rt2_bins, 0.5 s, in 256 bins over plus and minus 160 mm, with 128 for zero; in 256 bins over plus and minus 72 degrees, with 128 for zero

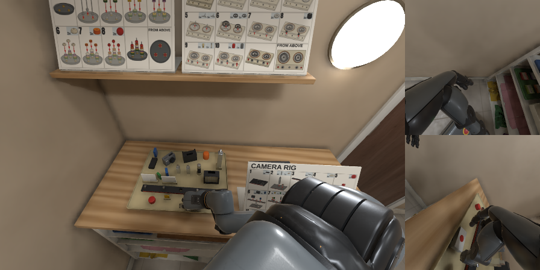R 383 -215 927, 36 -23 -90, 65 75 7, 38, tips 17 9 124, 27 84 125, 6 44 75, -13 40 67. L 245 303 690, 26 -76 -60, -49 -64 59, 96, tips 17 13 122, 29 -106 123, 6 -107 125, -18 -107 121. Base. Head -40 42. Camera 114 -54 1618, 57 -48 -67, -64 -77 0

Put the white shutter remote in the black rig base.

0 128 127 109 128 129 129 152 128 128 128 128 128 128 128 128 128 128 128 128 128 128 128 128 128 128 0 128 128 128 128 128 128 128 128 128 128 128 128 128 128 128 128 128
